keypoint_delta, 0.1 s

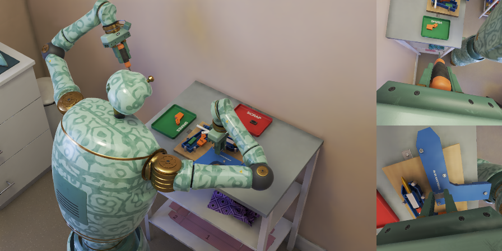R 119 1451 1340, 0 100 0, -63 0 -78, 23. L -267 1258 1672, 32 90 -29, -67 0 -74, 31. Base. Camera 1514, 0 70 71, 100 0 0

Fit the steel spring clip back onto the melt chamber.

R515476525485500482515500518 L500500500521500523479500477 B500500500
